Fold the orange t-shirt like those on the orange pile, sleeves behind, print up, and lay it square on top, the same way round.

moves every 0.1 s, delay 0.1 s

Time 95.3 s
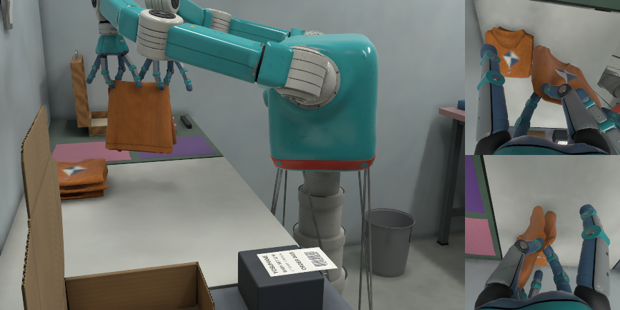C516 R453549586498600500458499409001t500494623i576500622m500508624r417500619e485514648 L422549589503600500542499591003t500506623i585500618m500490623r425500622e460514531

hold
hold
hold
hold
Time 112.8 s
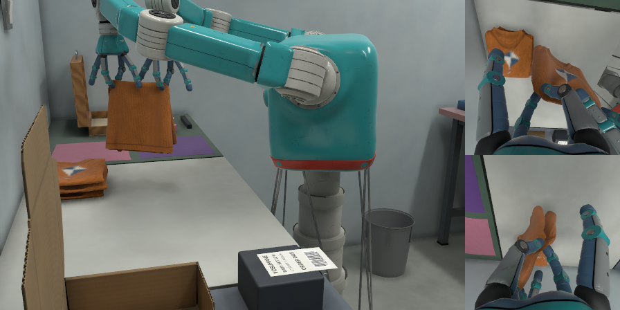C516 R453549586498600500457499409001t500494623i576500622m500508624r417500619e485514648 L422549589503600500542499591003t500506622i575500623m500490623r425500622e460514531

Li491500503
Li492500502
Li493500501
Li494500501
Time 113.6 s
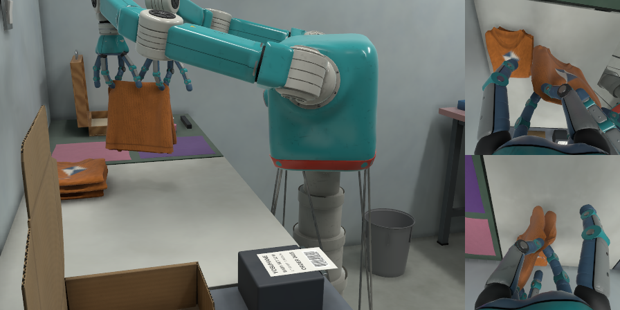C516 R453549586498600500457499409001t500494623i576500622m500508624r417500619e485514648 L422549589503600500542499591003t500506622i556500627m500490623r425500622e460514531

Li494500499
hold
Li495500499
Li494500499
Li494500499
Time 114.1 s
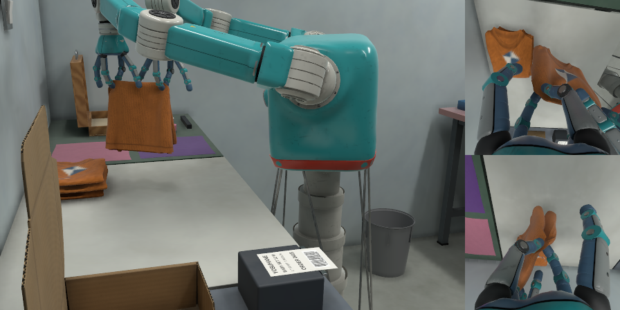C516 R453549586498600500457499409001t500494623i576500622m500508624r417500619e485514648 L422549589503600500542499591003t500506622i548500626m500490623r425500622e460514531

Li495500498
Li495500498
Li496500498
hold
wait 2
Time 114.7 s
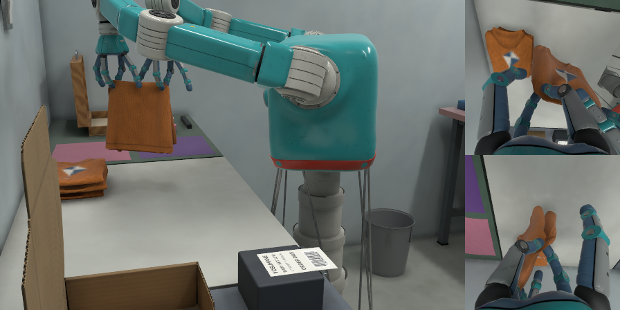C516 R453549586498600500457499409001t500494623i576500622m500508624r417500619e485514648 L422549589503600500542499591003t500506622i540500623m500490623r425500622e460514531

hold
hold
hold
hold
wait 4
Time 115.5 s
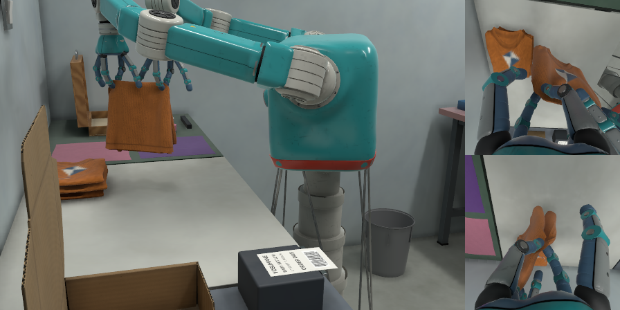C516 R453549586498600500457499409001t500494623i576500622m500508624r417500619e485514648 L422549589503600500542499591003t500506622i540500623m500490623r425500622e460514531

hold
hold
hold
hold
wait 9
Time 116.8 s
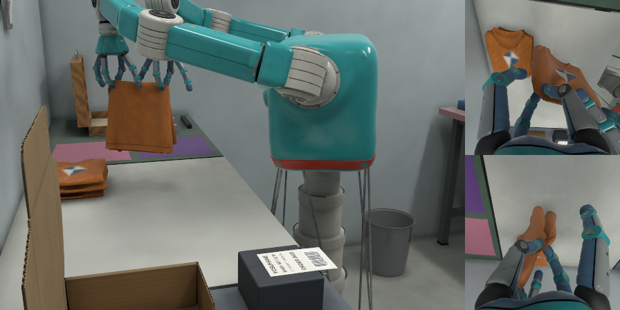C516 R453549586498600500457499409001t500494623i576500622m500508624r417500619e485514648 L422549589503600500542499591003t500506622i540500623m500490623r425500622e460514531

hold
hold
hold
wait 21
R499498501501499501500 L498498500502499501500
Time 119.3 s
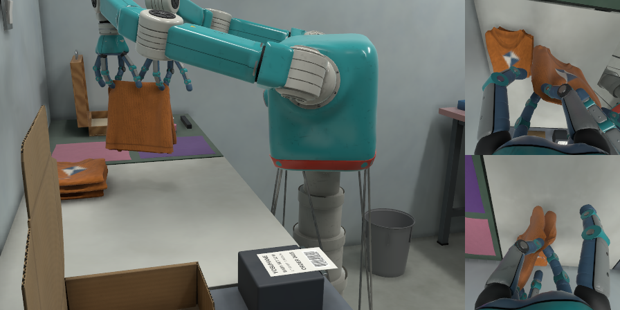C516 R453549586498600500457499409001t500494623i576500622m500508624r417500619e485514648 L422549589503600500542499591003t500506622i540500623m500490623r425500622e460514531

R496498502e501495499 L495498501503498501500
R494499503501498502500e502491501 L494498501504498502500
R493499504501498503500e501492500 L494499502504498502500
R492498504502498502500e502495500 L493499501505497502500
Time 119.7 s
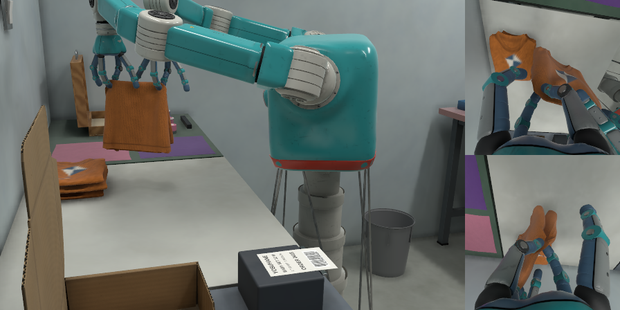C516 R450549587496600502460500409001t500494623i576500622m500508624r417500619e486512648 L419549590500600505540496592003t500506622i540500623m500490623r425500622e459514531

R491498504502498502500 L492499501505497502500
R491498504502497503500 L491498501505497502500
R491498505502497503500 L491498502506497503500
R490498506502497503500 L490498502507496503500
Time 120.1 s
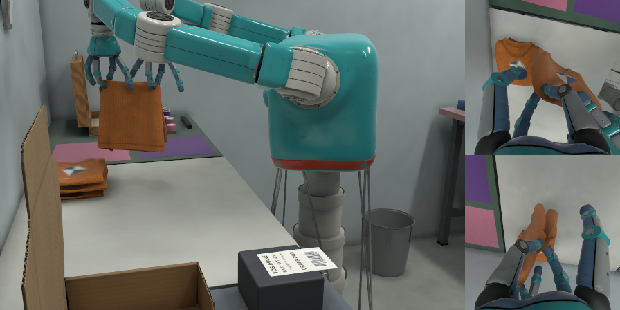C516 R446549589492600504463501407001t500494623i576500622m500508624r417500619e486511647 L415549591497599512536490593003t500506622i540500623m500490623r425500622e459515529

R490499505502497503500 L489498501507496503500
R489499505502497504500 L489498502506496503500
R488498506502497504500 L489499502506496503500
R488498506502497504500 L489499502507496503500
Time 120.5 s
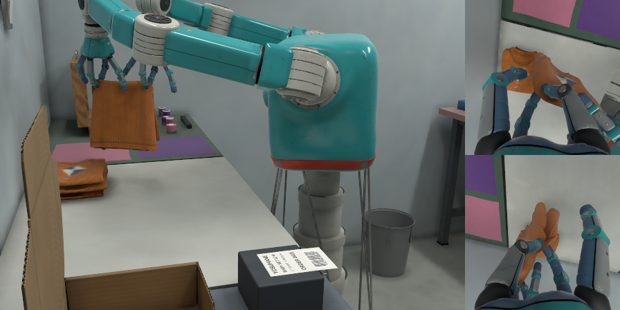C516 R441549592487599507467502406001t500494623i576500622m500508624r417500619e486511647 L410549592492597521531482593003t500506622i540500623m500490623r425500622e458516527

R488498506503496503500 L488498502508496503500
R487498506503496503500 L487498503508496504500
R487498506503496504500 L487498502508496504500
R487499506502496504500 L487499502508496503500
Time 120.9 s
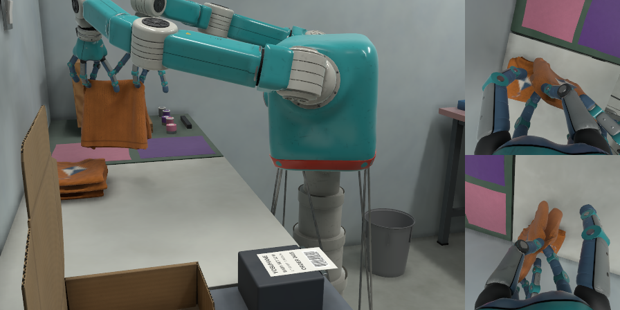C516 R435549595482598510472505404001t500494623i576500622m500508624r417500619e487510646 L404549594486594532527473592003t500506622i540500623m500490623r425500622e458518525

R487499507502497504500 L487499502508496503500
R486499508503497504500 L487498503508495504500
R486498507503496504500 L487498503509495504500
R486498506503496504500 L487499503509496504500
